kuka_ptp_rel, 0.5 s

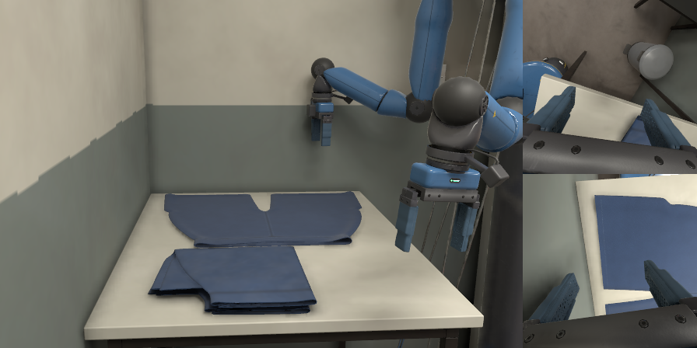R joints 37 -4 119 0 -115 -37, 334 -404 194, 0 0 -100, 0 100 0, 94. L joints 40 14 93 5 -103 -123, 439 496 176, 11 -2 -99, 99 10 11, 94. Torso joints 816. Base. Camera 866 1216 466, -20 -95 -22, -98 20 1

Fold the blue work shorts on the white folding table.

L: PTP_REL {A1 9.34, A2 -5.26, A3 2.30, A4 0.06, A5 -0.33, A6 -15.02}
